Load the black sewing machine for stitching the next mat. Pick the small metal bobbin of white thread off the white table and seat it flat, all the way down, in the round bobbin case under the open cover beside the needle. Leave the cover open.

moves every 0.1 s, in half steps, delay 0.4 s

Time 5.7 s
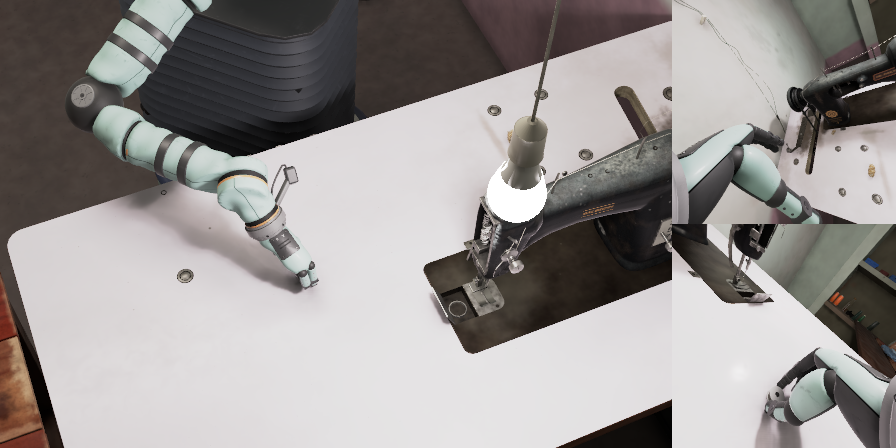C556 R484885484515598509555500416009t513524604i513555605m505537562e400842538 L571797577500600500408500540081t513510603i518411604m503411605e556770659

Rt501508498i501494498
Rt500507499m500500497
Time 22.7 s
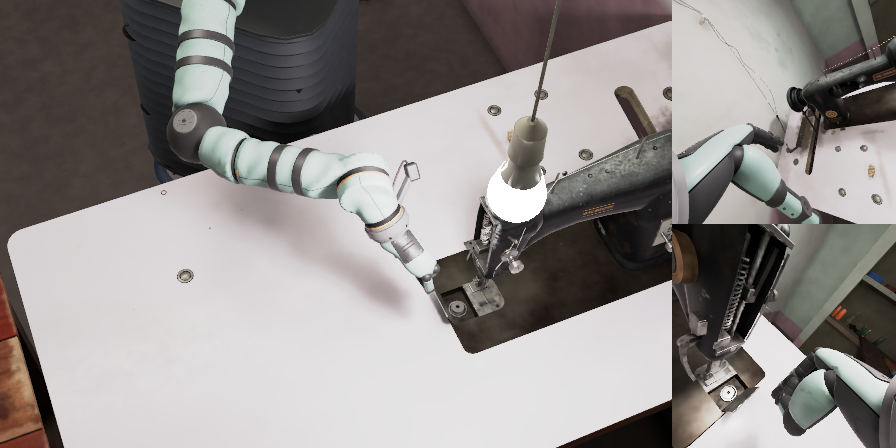C556 R529860467518598511554500416000t518537568i515539604m505537563e444831516 L571797576500600500408500540081t513510603i518411604m503411605e556770659

hold
hold
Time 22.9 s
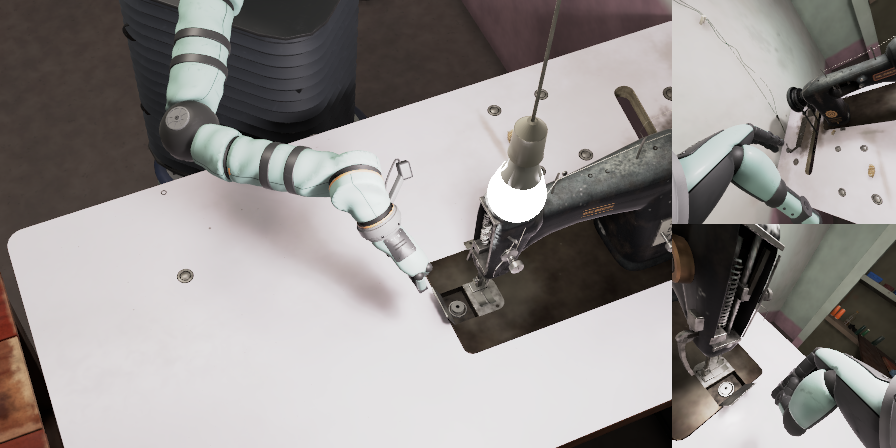C556 R526858467517598511554500416000t518537568i515539604m505537563e440830516 L571797576500600500408500540081t513510603i518411604m503411605e556770659

hold
hold
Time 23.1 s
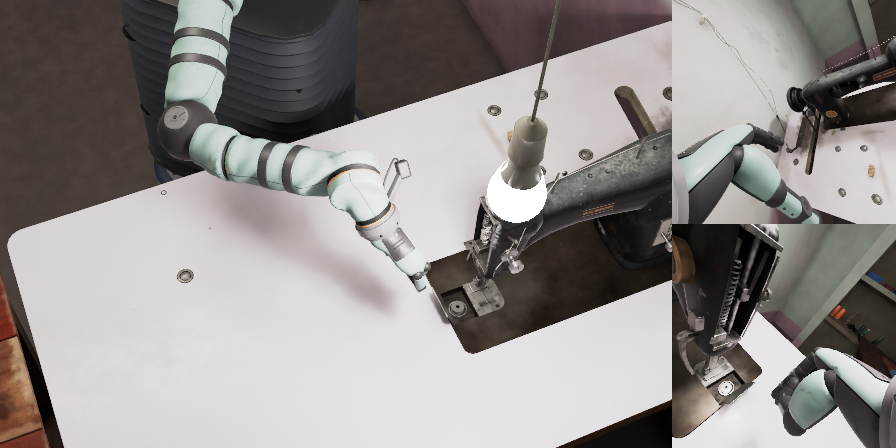C556 R526858467517598511554500416000t518537568i515539604m505537563e440829516 L571797576500600500408500540081t513510603i518411604m503411605e556770659

hold
hold
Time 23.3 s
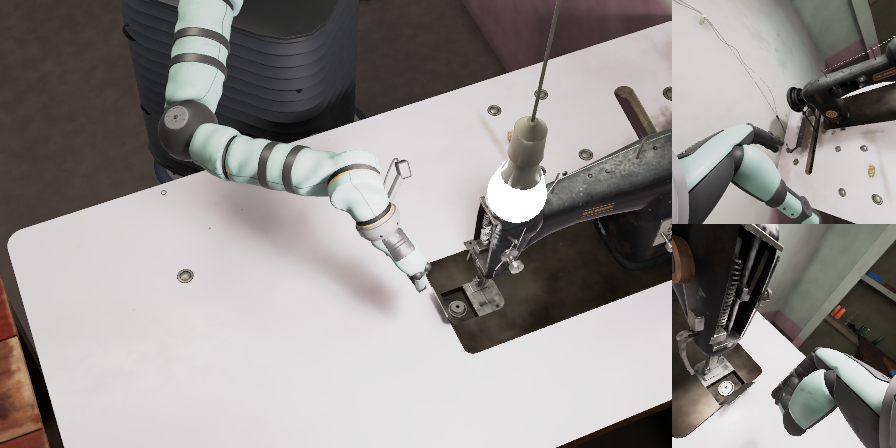C556 R526858467517598511554500416000t518537568i515539604m505537563e440829516 L571797576500600500408500540081t513510603i518411604m503411605e556770659

hold
hold
